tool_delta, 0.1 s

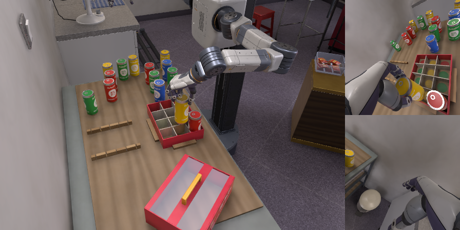R -287 515 1536, 0 100 0, -94 0 -34, 96, tips 15 -12 123, 21 106 124, 4 106 125, -13 107 122, -28 104 102. L 33 609 783, 0 100 2, 91 1 -43, 45, tips 15 -16 124, 24 -76 126, 7 -76 125, -10 -43 56, -22 -42 51. Camera 1649, 0 66 75, 100 0 0

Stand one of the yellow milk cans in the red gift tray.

R500500500 L501501536500500500485t501480496i499511498m500510497r500500500l501500500
